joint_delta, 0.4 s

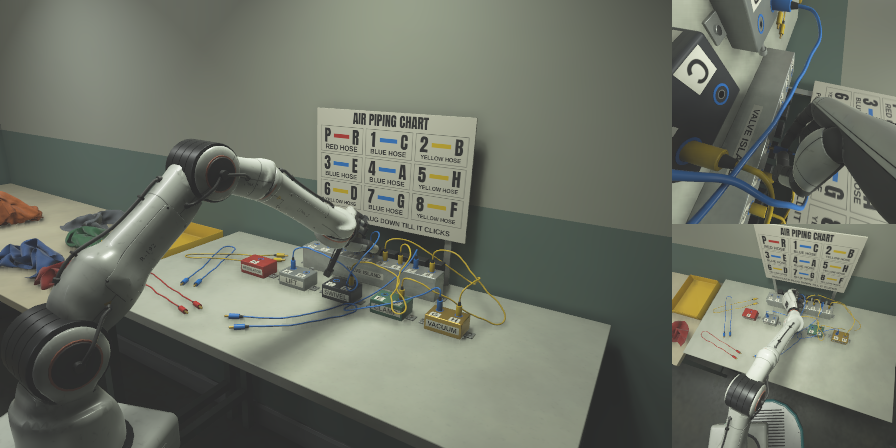R joints 26 44 79 -56 -27 -10, 889 -330 98, 64 -61 -47, 70 71 4, 0, tips 25 51 155, 26 78 157, 9 64 89, -15 61 79, -31 60 72. Torso joints 471. Base. Camera -461 -540 596, 93 22 -30, 24 -97 1

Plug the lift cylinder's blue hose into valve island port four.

R500506500511498489501t502511495i502490494m499500500r500500500l501500501 B500500500
